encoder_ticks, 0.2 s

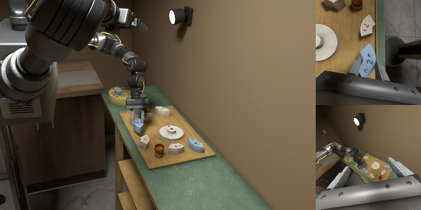R joints 146 48 -89 141 -49 4 -26, 396 -97 584, 57 66 -50, 78 -62 7, 110. L joints 74 37 -95 101 -57 -2 -125, 485 150 64, -3 -41 -91, -100 8 0, 37. Torso joints 870. Base. Camera 246 -1031 797, 24 85 -46, 97 -24 6
3710,2589,1040,3655,1486,2091,1751,110,2887,2467,963,3193,1400,2024,626,37,870,0,0,2048

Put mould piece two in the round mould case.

3711,2586,1040,3655,1486,2090,1753,110,2920,2523,991,3264,1372,2020,714,28,869,0,0,2048
